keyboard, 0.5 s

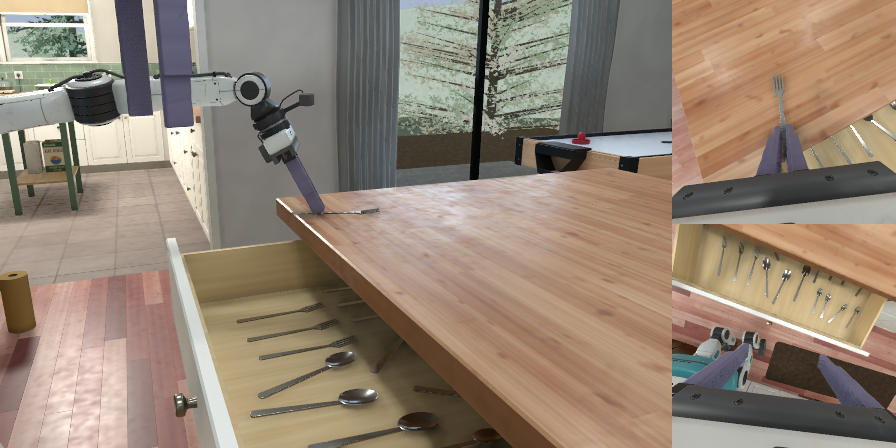R -177 43 565, 0 100 0, 53 0 -85, 128. L -41 279 1099, 45 89 0, 1 0 -100, 9. Camera 478, 0 28 96, 100 1 0

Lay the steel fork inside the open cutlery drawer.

L> a24 r28 s3 x9
